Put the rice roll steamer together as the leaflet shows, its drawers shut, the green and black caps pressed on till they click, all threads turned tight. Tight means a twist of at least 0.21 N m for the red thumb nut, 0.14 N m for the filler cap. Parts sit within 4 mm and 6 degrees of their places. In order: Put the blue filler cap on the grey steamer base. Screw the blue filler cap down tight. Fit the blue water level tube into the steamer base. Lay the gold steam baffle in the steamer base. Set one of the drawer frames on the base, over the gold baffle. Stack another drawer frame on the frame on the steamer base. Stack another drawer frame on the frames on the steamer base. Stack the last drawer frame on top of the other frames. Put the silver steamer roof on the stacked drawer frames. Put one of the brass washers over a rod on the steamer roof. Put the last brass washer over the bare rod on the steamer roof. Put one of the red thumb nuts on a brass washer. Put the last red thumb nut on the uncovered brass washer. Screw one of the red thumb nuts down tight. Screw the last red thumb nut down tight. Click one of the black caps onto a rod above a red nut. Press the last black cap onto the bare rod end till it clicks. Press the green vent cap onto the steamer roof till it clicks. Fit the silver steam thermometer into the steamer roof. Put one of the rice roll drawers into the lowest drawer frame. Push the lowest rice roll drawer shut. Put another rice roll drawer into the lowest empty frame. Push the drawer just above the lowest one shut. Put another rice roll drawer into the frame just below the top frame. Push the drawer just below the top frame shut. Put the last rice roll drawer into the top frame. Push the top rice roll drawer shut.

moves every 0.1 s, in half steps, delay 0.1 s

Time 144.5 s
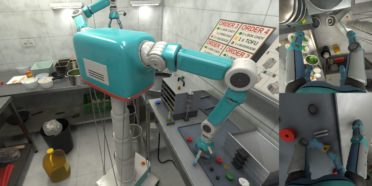C532 R580687386500600500431500572016t500485611i584500618m500514611r415500617e586563374 L447556599500600500576500435126t500573623i573500623m500427623r427500623e384532577

hold
R500498500
R500496500
R500492500
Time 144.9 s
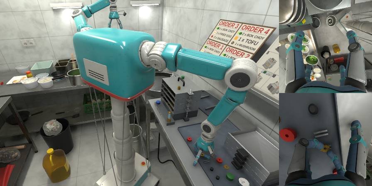C532 R580687386500600500431500572016t500485611i582500619m500514611r417500619e586563374 L448556599500600500576500435126t500573623i573500623m500427623r427500623e384532577

R498490499
R498486499
R500482500
R500468503
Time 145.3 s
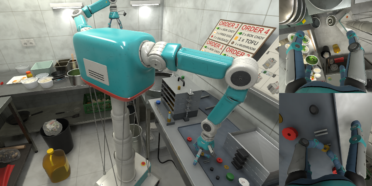C532 R580685386500600500431500572015t500485611i582500619m500513612r417500619e586561374 L448556599500600500576500435126t500573623i573500623m500427623r427500623e384532577

R499452510
R497442529497502497500
R491438550492504494500
R489432575488508492500
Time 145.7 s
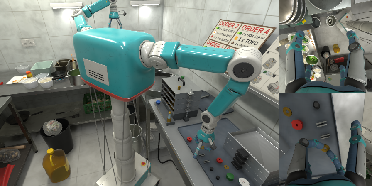C532 R579674390502600498431503573015t500485611i582500619m500513612r417500619e585553373 L448556599500600500576500435126t500573623i573500623m500427623r427500623e384532577

R490426596488510492500
R492424606487510494500
R495422608488510495500
R496420607490510497500
